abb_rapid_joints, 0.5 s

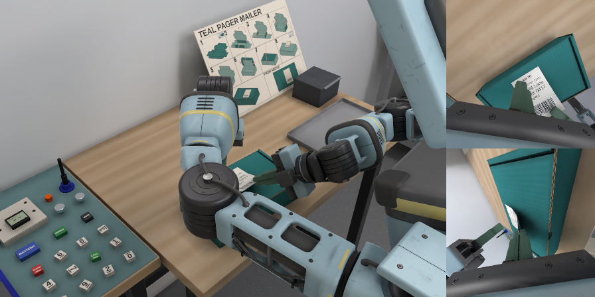R joints 87 17 -81 121 -163 90 -3, 488 31 109, 77 25 -59, -61 2 -79, 0. L joints 110 13 -85 65 91 -90 1, 591 53 115, -1 -9 -100, -78 -62 7, 0. Torso joints 451. Base. Camera 0 658 824, 55 -56 -62, -71 -70 1
T_ROB_R: MoveAbsJ [86.8,17.5,-81.3,120.5,-163.0,90.4,-2.9], vmax, fine, tool0;
T_ROB_R: g_MoveTo 0.3;
T_ROB_L: MoveAbsJ [110.2,12.6,-85.1,64.7,90.8,-89.8,0.9], vmax, fine, tool0;
T_ROB_L: g_MoveTo 0.0;
Set_torso [450.6];
Set_base [0.0,0.0,0.0];

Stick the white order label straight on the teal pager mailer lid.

T_ROB_R: g_MoveTo 0.0;
T_ROB_L: MoveAbsJ [109.4,12.3,-85.3,65.3,90.3,-89.1,1.8], vmax, fine, tool0;
